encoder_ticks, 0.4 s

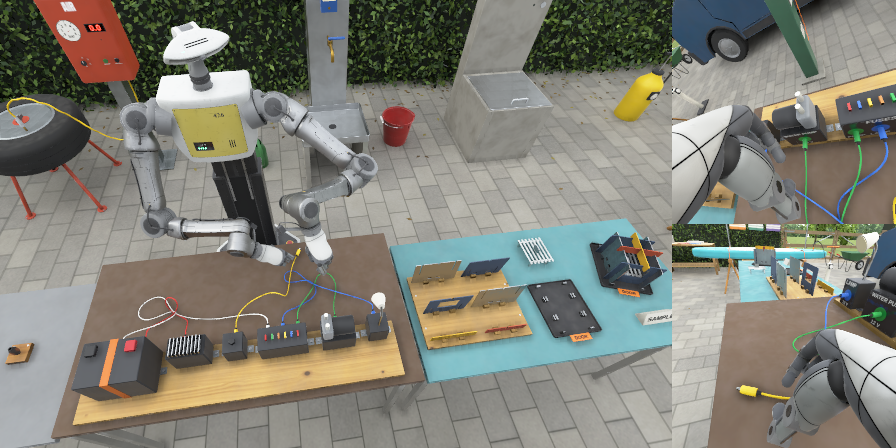R joints 31 11 -65 98 47 -54 25, 404 194 867, -44 27 -86, 54 84 -1, 12, tips 16 31 122, 18 70 124, 7 47 80, -11 43 71. L joints 36 55 -37 122 41 -101 80, 599 311 1075, -16 -8 -98, -88 -45 17, 12, tips 16 -31 122, 18 -71 123, 7 -47 80, -11 -43 71. Torso joints 866. Base. Camera 1229 276 2114, -60 10 -79, 16 99 1
2400,2172,1307,3161,2580,1437,2338,12,16,31,122,18,70,124,7,47,80,-11,43,71,2462,2675,1630,3432,2519,895,2962,12,16,-31,122,18,-71,123,7,-47,80,-11,-43,71,866,0,0,2048

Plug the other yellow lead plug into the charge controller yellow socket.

2426,2111,1277,3037,2664,1497,2236,12,16,31,122,18,70,124,6,47,80,-11,43,71,2462,2674,1629,3433,2519,894,2963,12,17,-31,122,18,-71,123,7,-47,80,-11,-43,72,866,0,0,2048
